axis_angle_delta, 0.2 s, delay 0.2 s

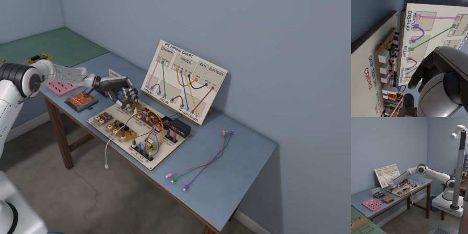R 792 135 901, 5 -90 -44, 100 2 6, 2, tips 25 49 153, 25 85 156, 9 61 104, -14 57 92, -30 56 84. Base. Camera 114 -591 1719, 62 42 -66, 63 -77 11

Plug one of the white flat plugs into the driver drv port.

position: 0.4 -1.9 -2.0; rotation: -0.12 0.99 0.00 2.1; gripper: 0.5; thumb: 0.0 -0.2 0.1; index: 0.0 0.2 0.1; middle: 0.0 0.0 0.2; ring: 0.0 0.0 0.2; little: 0.0 0.0 0.0
base: 0.0 0.0 0.0
